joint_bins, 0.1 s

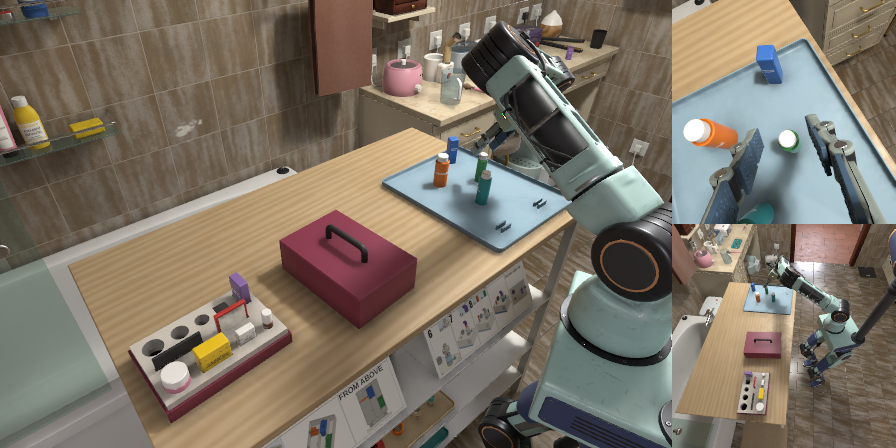R joints 25 60 -65 91 -86 -62 -87, 394 -568 118, 47 -27 -84, -52 -85 -1, 53. Torso joints 381. Base. Camera 126 610 706, 44 -67 -60, -85 -53 -3

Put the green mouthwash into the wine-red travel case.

129 130 130 129 130 129 125 98 128 128 128 128
